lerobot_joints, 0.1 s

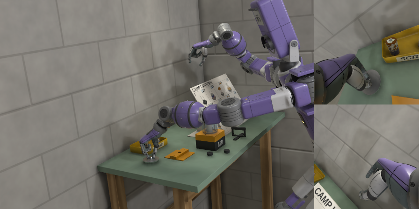R joints 115 79 -37 119 -114 98 -136, 465 -394 381, 32 -11 -94, 89 -30 34, 28, tips 16 17 124, 15 77 126, 6 44 74, -10 40 66. L joints 108 5 -81 42 54 -56 39, 731 16 28, 0 0 -100, -100 9 0, 1, tips 15 -34 124, 16 -57 125, 7 -44 66, -10 -41 58. Torso joints 388. Base. Camera 588 1597 643, 5 -97 -23, -99 -3 -11
{"right_j1.pos": 114.6, "right_j2.pos": 79.1, "right_j3.pos": -36.6, "right_j4.pos": 118.6, "right_j5.pos": -114.4, "right_j6.pos": 97.7, "right_j7.pos": -135.6, "right_grip.pos": 29, "right_thumb_x.pos": 15.5, "right_thumb_y.pos": 17.1, "right_thumb_z.pos": 124.4, "right_index_x.pos": 15.3, "right_index_y.pos": 76.8, "right_index_z.pos": 125.8, "right_middle_x.pos": 6.4, "right_middle_y.pos": 43.7, "right_middle_z.pos": 74.3, "right_ring_x.pos": -9.8, "right_ring_y.pos": 40.0, "right_ring_z.pos": 66.0, "left_j1.pos": 107.6, "left_j2.pos": 4.7, "left_j3.pos": -81.5, "left_j4.pos": 42.1, "left_j5.pos": 53.8, "left_j6.pos": -55.6, "left_j7.pos": 39.4, "left_grip.pos": 1, "left_thumb_x.pos": 15.0, "left_thumb_y.pos": -34.2, "left_thumb_z.pos": 124.3, "left_index_x.pos": 16.0, "left_index_y.pos": -57.1, "left_index_z.pos": 125.1, "left_middle_x.pos": 6.7, "left_middle_y.pos": -44.1, "left_middle_z.pos": 65.6, "left_ring_x.pos": -9.9, "left_ring_y.pos": -41.1, "left_ring_z.pos": 57.6, "t1.pos": 388.2, "forward.pos": 0.0, "left.pos": 0.0, "turn_left.pos": 0.0}

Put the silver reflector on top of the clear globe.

{"right_j1.pos": 114.6, "right_j2.pos": 79.1, "right_j3.pos": -36.6, "right_j4.pos": 118.6, "right_j5.pos": -114.4, "right_j6.pos": 97.7, "right_j7.pos": -135.6, "right_grip.pos": 29, "right_thumb_x.pos": 15.6, "right_thumb_y.pos": 16.9, "right_thumb_z.pos": 124.4, "right_index_x.pos": 15.3, "right_index_y.pos": 76.9, "right_index_z.pos": 125.8, "right_middle_x.pos": 6.5, "right_middle_y.pos": 43.7, "right_middle_z.pos": 74.4, "right_ring_x.pos": -9.8, "right_ring_y.pos": 40.1, "right_ring_z.pos": 65.5, "left_j1.pos": 109.3, "left_j2.pos": 7.0, "left_j3.pos": -80.5, "left_j4.pos": 47.7, "left_j5.pos": 54.2, "left_j6.pos": -59.0, "left_j7.pos": 39.7, "left_grip.pos": 0, "left_thumb_x.pos": 17.0, "left_thumb_y.pos": -52.0, "left_thumb_z.pos": 118.3, "left_index_x.pos": 18.9, "left_index_y.pos": -40.1, "left_index_z.pos": 118.2, "left_middle_x.pos": 6.7, "left_middle_y.pos": -44.1, "left_middle_z.pos": 62.6, "left_ring_x.pos": -9.9, "left_ring_y.pos": -41.3, "left_ring_z.pos": 57.1, "t1.pos": 388.3, "forward.pos": 0.0, "left.pos": 0.0, "turn_left.pos": 0.0}
